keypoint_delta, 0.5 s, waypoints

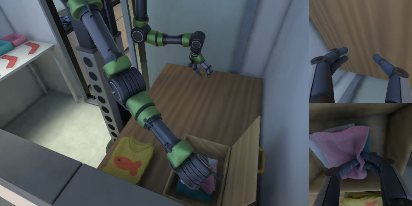R 101 727 315, 0 100 0, -39 0 -92, 0, tips 0 -8 142, 12 8 145, -12 9 145. L 260 718 983, 44 87 -24, -55 47 69, 60, tips 0 39 145, 12 -38 146, -12 -38 147. Base. Camera 813, -5 69 72, 100 7 0

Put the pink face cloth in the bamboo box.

R499502498497501493497500493t500517491i500486494m500487494 L500500500498502503503498497t500500500i500500500m500500500 B500500500
